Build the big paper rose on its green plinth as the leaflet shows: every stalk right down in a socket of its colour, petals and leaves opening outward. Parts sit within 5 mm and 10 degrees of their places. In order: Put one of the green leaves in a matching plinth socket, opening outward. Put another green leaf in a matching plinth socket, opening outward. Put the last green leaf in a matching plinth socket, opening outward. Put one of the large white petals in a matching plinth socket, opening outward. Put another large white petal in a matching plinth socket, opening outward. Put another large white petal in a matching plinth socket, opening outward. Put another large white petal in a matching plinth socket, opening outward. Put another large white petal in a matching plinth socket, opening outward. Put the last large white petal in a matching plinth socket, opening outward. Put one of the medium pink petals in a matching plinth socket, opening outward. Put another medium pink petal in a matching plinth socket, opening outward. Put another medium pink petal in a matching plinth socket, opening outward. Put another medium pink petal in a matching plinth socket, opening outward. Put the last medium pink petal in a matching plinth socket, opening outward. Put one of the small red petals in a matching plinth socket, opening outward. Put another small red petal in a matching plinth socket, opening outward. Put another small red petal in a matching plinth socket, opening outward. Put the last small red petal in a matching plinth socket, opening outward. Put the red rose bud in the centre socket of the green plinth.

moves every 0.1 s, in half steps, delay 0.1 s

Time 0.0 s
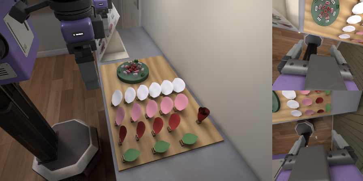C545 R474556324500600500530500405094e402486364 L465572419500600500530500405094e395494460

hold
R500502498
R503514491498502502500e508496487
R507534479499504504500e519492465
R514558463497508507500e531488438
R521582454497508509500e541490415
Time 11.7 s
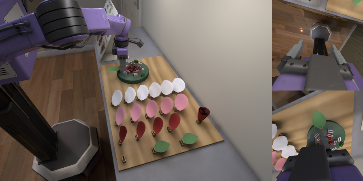C545 R484618409497600500501500600021e459531336 L412577440500600500530500405094e364500505

R529466388500590500500e474464409
R529466390498592500500
R529470390498592500500
R529470390498592500500
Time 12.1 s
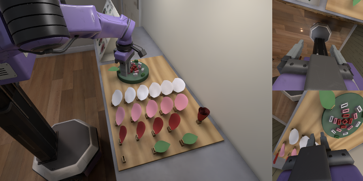C545 R489612390498600502552500585021e454524321 L412577439500600500530500405094e364500505

R529472390500590500500
R529474388500590500500e459484430
R529476388498592502500e459488434
R529478388498592502500e458492440
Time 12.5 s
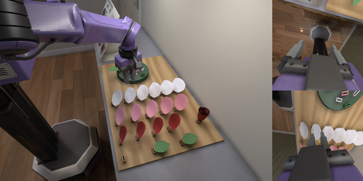C545 R494607371499600503589499546021e447521308 L412577439500600500530500405094e364500505

R531478390498592502500e459490448
R531482390498590500500e460492452
R531484388498590500500
R529488388498592500500
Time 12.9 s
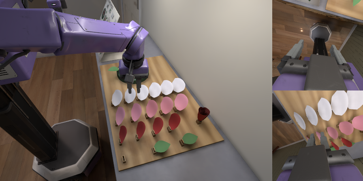C545 R500604352500600503600500493021e440520299 L412577439500600500530500405094e364500505

R529492388498592500500
R531496388498592500500e474498476
R531502388498590502500e481500481
R531510388498592502500e485504484
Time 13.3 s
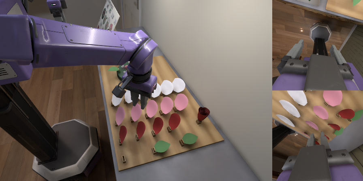C545 R505603333502600503582500442021e435519294 L412577439500600500530500405094e364500505

R531526388498592500500e494506491
R530544392498588500500e503512495
R524572407498574500500e516524499
R519596428498558500500e527534502
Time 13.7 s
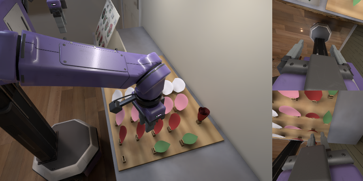C545 R510609314502600501542501409021e435521293 L412577439500600500530500405094e364500505

R511604456498536500500e531540505
R504592477
R501558494
R500526500500500498500
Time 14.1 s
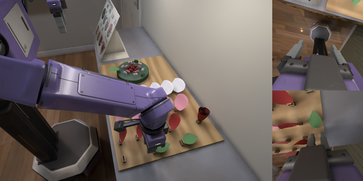C545 R511626308501600501526500404021e440528294 L412577439500600500530500405094e364500505

hold
hold
hold
R502520502
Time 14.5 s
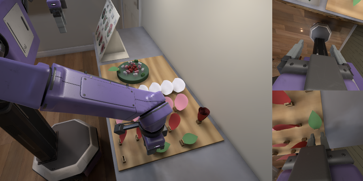C545 R511626309502600500527500404021e440528294 L412577439500600500530500405094e364500505

R507536503500500500497
R509536503
R509520503
R506506501
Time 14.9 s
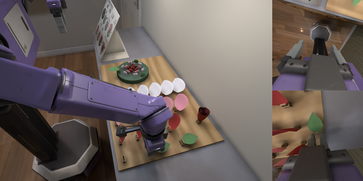C545 R513631309502600500527500404018e443530295 L412577439500600500530500405094e364500505

R502500502
hold
R500500500500500500496
R500500500
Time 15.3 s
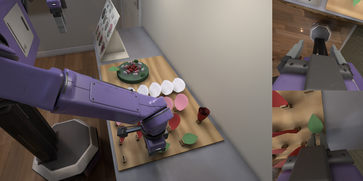C545 R513631309502600500527500404016e443530296 L412577439500600500530500405094e364500505

R500500500500500500496
hold
hold
R502500500500500500496
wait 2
R502490500501500496500
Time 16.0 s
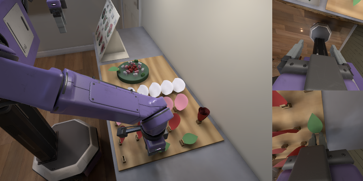C545 R512631309501600501527500404013e443530296 L412577439500600500530500405094e364500505

R500478500501500492500
R500460500
R499440504e474474486
R496416515500496500500e472468490
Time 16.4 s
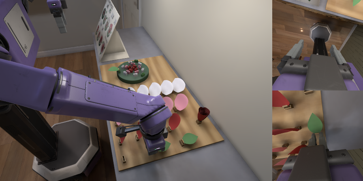C545 R513627309505600501527500404013e440527294 L412577439500600500530500405094e364500505

R497398531500492500500e471460496
R494400564500486500500
R491418595500478502500
R487444622500472502500
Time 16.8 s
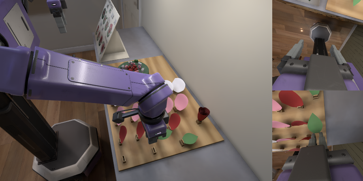C545 R512611316506600501531499405013e436520295 L412577439500600500530500405094e364500505

R487466634500468502500e519472544
R485480638502468500500
R485490638502468500500
R485496638502468500500
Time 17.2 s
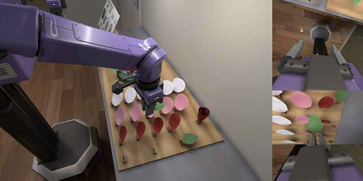C545 R510605338505600502548499412013e440515303 L412577439500600500530500405094e364500505

R485500640502466500500e535492565
R486504642502466500500e535498567
R486506640502468500500e535502571
R486508640502468500500e534504578
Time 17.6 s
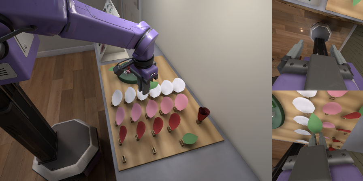C545 R507605362505600503565500424013e446514316 L412577439500600500530500405094e364500505

R485510638502468500500e533508582
R486514640502468500500e532514586
R486516640502468500500e530520588
R486518640502468498500e526526591
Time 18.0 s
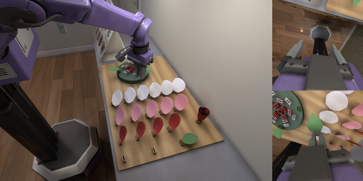C545 R505607386503600504578500437013e452516331 L412577439500600500530500405094e364499505

R487518640504468497500
R487520638504468497500
R487520638502468500500
R485524638502468500500
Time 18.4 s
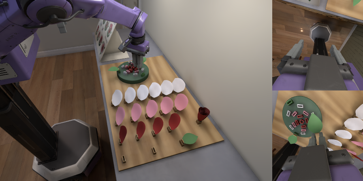C545 R502610410503600506589500454013e455522348 L412577439500600500530500405094e364500505

R487526636502468500500
R488530617502472498500
R492528592502478498500
R497520555
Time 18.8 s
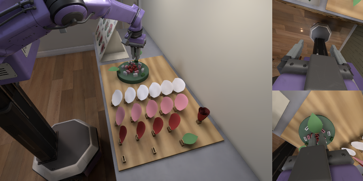C545 R499615433501600506596500471013e455531365 L412577440500600500530500405094e364500505

hold
R503502504502498500500
hold
hold
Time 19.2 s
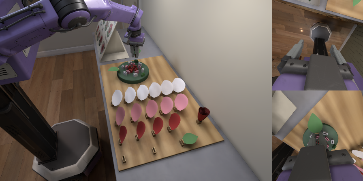C545 R499617437502600507597500475013e455534368 L412577439500600500530500405094e364500505

R502514502504500497500e507508491
R502528502508500497500
R502538500
R502536498
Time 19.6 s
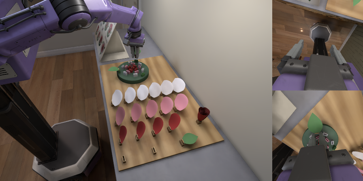C545 R499620438503600509597500475013e456535366 L412577439500600500530500405094e364499505

R500530500494500501500
R500526500486500502500
R500516502486500502500
hold
